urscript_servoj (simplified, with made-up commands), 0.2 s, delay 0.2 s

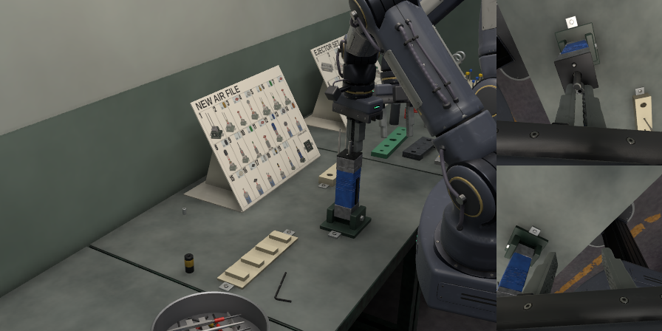R joints 27 10 1 120 -8 58 40, 289 -303 181, -17 30 -94, -86 -50 0, 55. L joints -38 51 19 89 -30 62 -49, 356 -138 200, 0 0 -100, 86 -50 0, 9. Torso joints 541. Base. Camera 77 1126 721, 36 -84 -41, -92 -39 -2
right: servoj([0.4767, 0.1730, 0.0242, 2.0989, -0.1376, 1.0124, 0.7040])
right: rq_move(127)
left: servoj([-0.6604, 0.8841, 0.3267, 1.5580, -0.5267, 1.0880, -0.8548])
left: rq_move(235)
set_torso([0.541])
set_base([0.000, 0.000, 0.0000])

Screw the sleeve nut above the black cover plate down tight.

right: servoj([0.4764, 0.1717, 0.0245, 2.0997, -0.1375, 1.0126, 0.7043])
left: servoj([-0.8098, 0.8667, 0.0928, 1.5409, -0.3433, 1.0405, -0.0223])
left: rq_move(200)
